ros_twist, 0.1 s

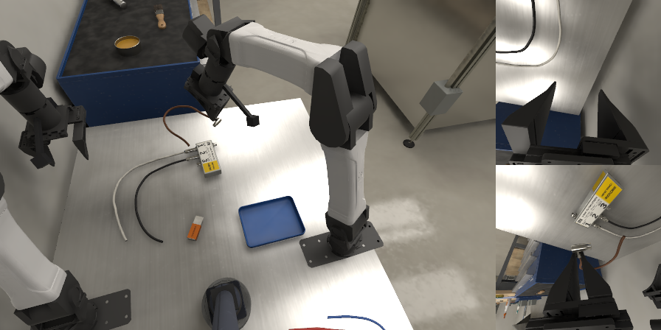R 433 -72 140, 33 32 -89, -70 71 0, 9. L 397 295 128, 8 0 -100, 1 100 0, 75. Camera -90 -20 636, 56 -16 -81, -27 -96 0

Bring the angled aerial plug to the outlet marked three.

right_twist: {linear: {x: -0.070, y: 0.139, z: -0.010}, angular: {x: -0.04, y: 0.20, z: 1.23}}
right_gripper: {position: 0.000}
left_twist: {linear: {x: 0.000, y: 0.000, z: 0.000}, angular: {x: 0.00, y: 0.00, z: 0.00}}
left_gripper: {position: 0.075}
